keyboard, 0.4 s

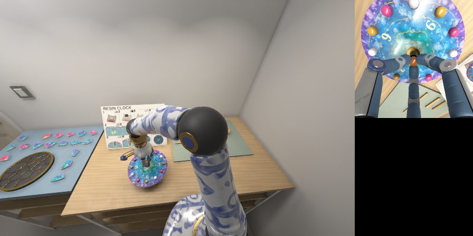R -167 586 346, 0 100 0, -15 0 99, 12, tips 0 -14 146, 12 7 146, -12 7 146. Base. Camera 704, 0 64 77, 100 0 0

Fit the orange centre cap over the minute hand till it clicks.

> f3 x12
